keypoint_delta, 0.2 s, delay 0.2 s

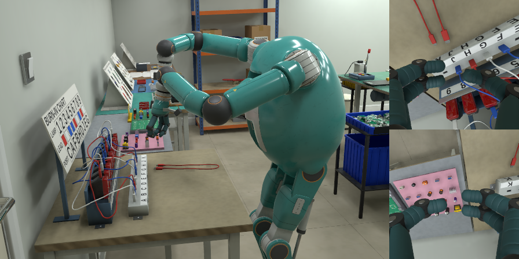R -149 381 1680, -10 100 0, -4 -1 -100, 19, tips 0 -18 129, 12 18 131, -12 18 131. L -166 454 1439, -24 97 -4, -39 -13 -91, 23, tips 0 20 129, 12 -19 130, -12 -19 131. Base. Camera 587, -1 29 96, 100 4 0

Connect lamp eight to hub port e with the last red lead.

R471518486511502505511502496t500500500i500499500m500500500 L488548500535509500512500516t500500500i500500500m500500500 B500500500
